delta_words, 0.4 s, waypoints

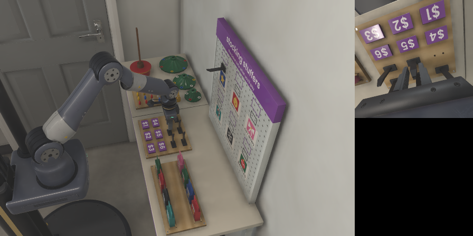R -43 1121 1074, -1 100 0, -24 0 97, 26. Base. Camera 1177, 0 71 71, 100 0 0

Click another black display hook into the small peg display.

R left 1 down 38 tipaway 0
